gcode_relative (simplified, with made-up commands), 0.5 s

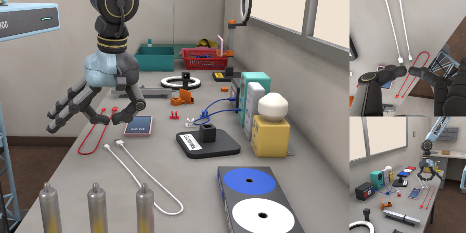R 457 -125 65, -13 13 -98, -89 -45 5, 3, tips 0 -14 157, 30 125 157, 0 12 160, -30 125 157. Camera 721 -830 351, -15 93 -34, 99 16 1

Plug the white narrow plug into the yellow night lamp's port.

G91 G1 X-4.0 Y-6.2 Z0.0 A0.1 B-0.5 C2.3 S3.2
